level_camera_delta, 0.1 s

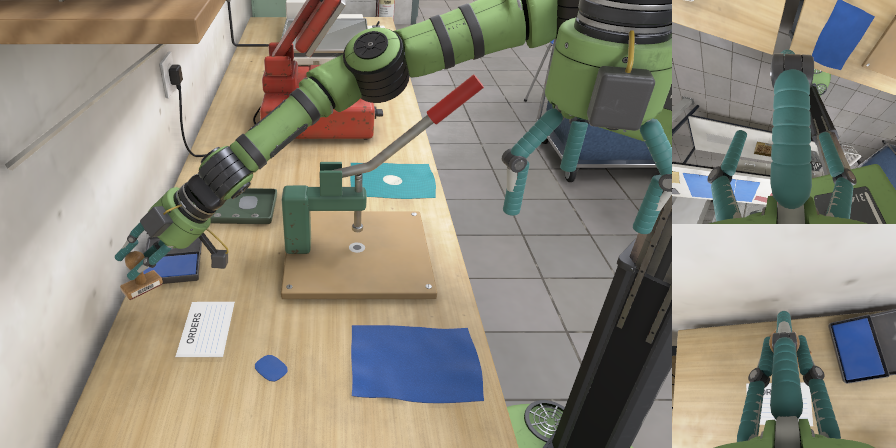R -331 579 709, -73 68 -8, -33 -24 91, 29. L 201 264 403, 0 100 0, -71 0 71, 102. Camera 694, 0 58 82, 100 0 0

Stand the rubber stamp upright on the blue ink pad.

R499504558500522500471 L500500500
